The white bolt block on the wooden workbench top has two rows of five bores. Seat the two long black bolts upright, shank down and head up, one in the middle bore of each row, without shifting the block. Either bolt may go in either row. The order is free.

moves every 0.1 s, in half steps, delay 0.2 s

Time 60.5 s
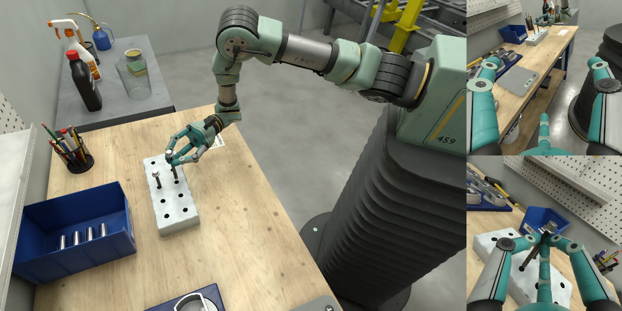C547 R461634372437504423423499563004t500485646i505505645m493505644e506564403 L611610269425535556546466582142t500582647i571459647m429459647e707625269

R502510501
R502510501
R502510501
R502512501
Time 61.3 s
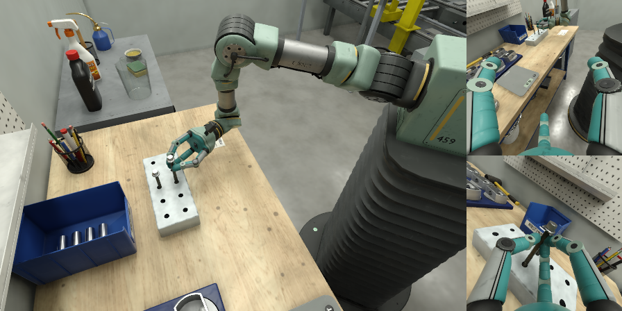C547 R461638372437503423423499563004t500485646i505505645m493505644e505568405 L611610269425535556546466582142t500582647i571459647m429459647e707625269

R505510503511500493500
R505508503513498488500
R505510503517500485500
R504510501519500485500e503480439
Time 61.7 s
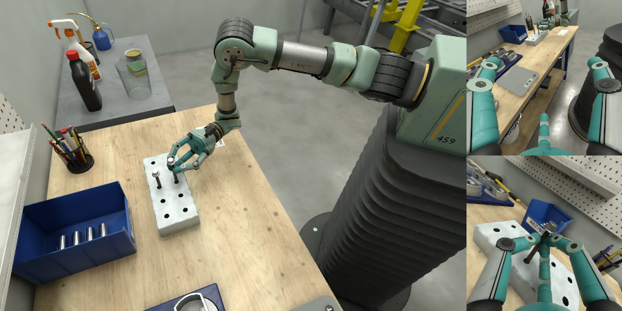C547 R461641373437505423423499563004t500485646i505505645m493505644e505569404 L611610269425535556546466582142t500582647i571459647m429459647e707625269

R505508503522500482500
R503508503522500482500
R503508503524500481500
R504508501524500479500
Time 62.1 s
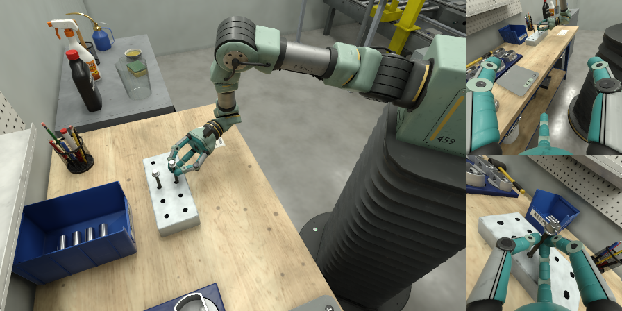C547 R461643373438518424422499563004t500485646i505505645m493504644e505566396 L611610269425535556546466582142t500582647i571459647m429459647e707625269

R503506503522500482500
R502506501519500485500t500512494i488492492m510494494
Rt500505498i495496497m504497498
Rt500499500i501500500m499500500
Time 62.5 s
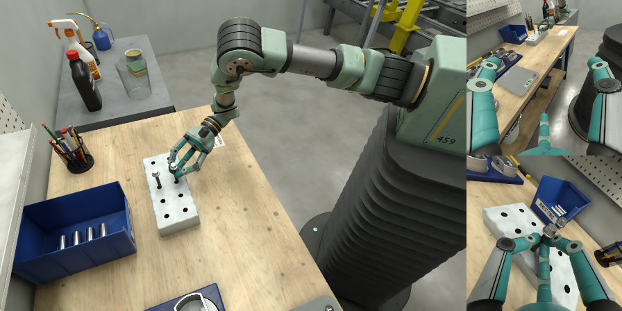C547 R461646373441534427422499563003t500485646i505504645m494504644e507563386 L611610269425535556546466582142t500582647i571459647m429459647e707625269

Rt500498500i502501500m499501500
Rt500497500i502501500m497502500
Rt500497500i503502500m497502500
Rt500494500i511505500m493504501
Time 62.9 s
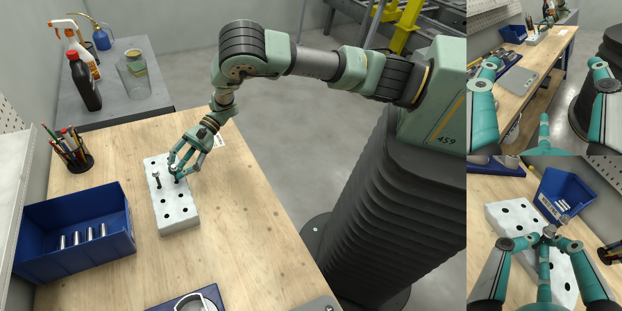C547 R461647373442541429422499563008t500483647i507506646m492505644e508563382 L611610269425535556546466582142t500582647i571459647m429459647e707625269

Rt500496500m492504502
R504496501t500499500i509504501m493504502
hold
Rm497502501
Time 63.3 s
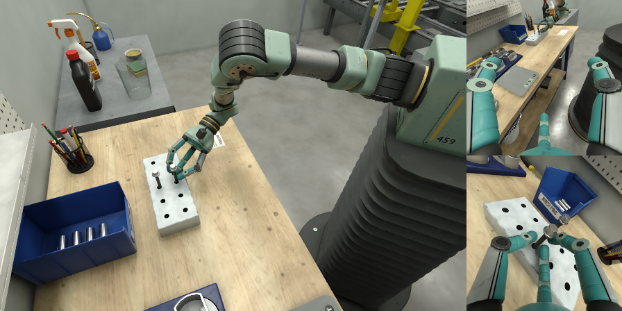C547 R461647373442541429422499563020t500478647i514509645m487508645e508562382 L611610269425535556546466582142t500582647i571459647m429459647e707625269

hold
hold
hold
hold
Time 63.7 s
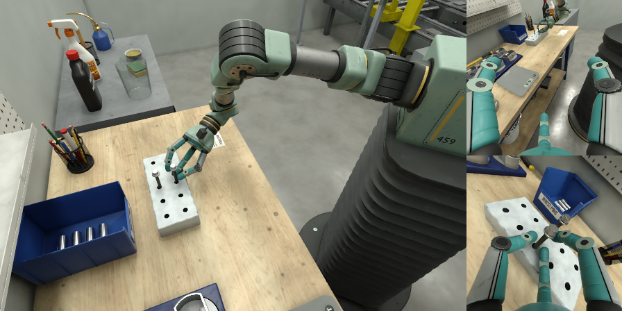C547 R461647373442541429422499563026t500479647i518511646m482510647e508562382 L611610269425535556546466582142t500582647i571459647m429459647e707625269

hold
hold
hold
hold
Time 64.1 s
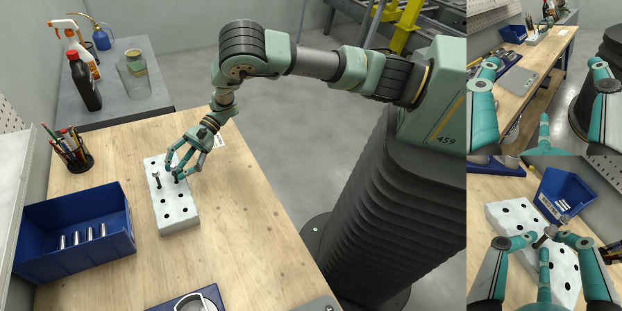C547 R461647373442541429422499563027t500479647i518511646m482511647e508562382 L611610269425535556546466582142t500582647i571459647m429459647e707625269

hold
hold
R509494512500502500500
R519488526501502498500
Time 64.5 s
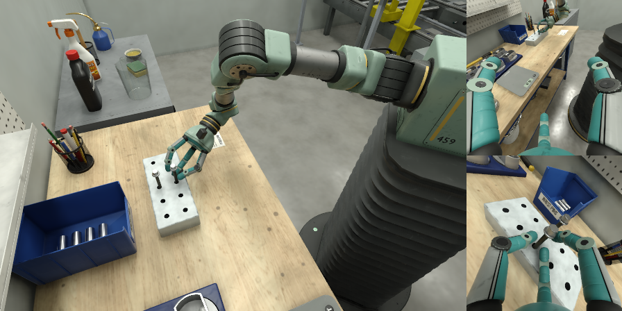C547 R461647373442541429422499563027t500479647i518511646m482511647e508562382 L611610269425535556546466582142t500582647i571459647m429459647e707625269

R537468546509502494500
R552446563515500488500t500496500i504501500m497502500
R560424571520500482500
R562408571522500480500
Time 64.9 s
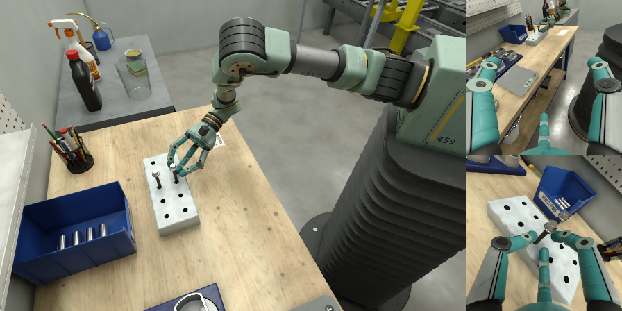C547 R464646377442542430423499563027t500479647i518511646m482511647e508561383 L611610269425535556546466582142t500582647i571459647m429459647e707625269

R556404564524500479500
R550406555524500481500t500497500i503502500m496502500
R538420544524500481500t500489500i510506500m489506500
R529436532522500482500t500481500i517510500m483510500
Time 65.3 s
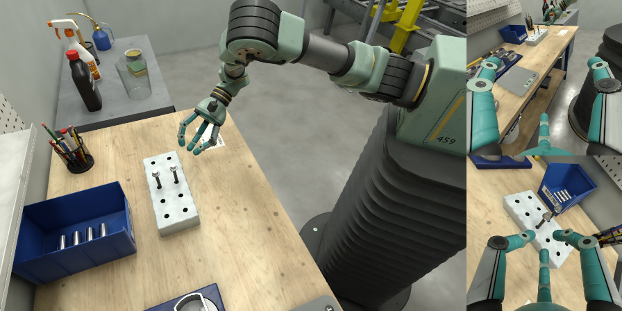C547 R473633388447556436422499563034t500475647i522512646m479512647e513550379 L611610269425535556546466582142t500582647i571459647m429459647e707625269

R518460520515500486500t500475500i522513500m478513500
R509478510t500473500i524514500m476514500
R505490505503500497500t500473500i525515500m475514500
Rt500474499i525515499m475514499
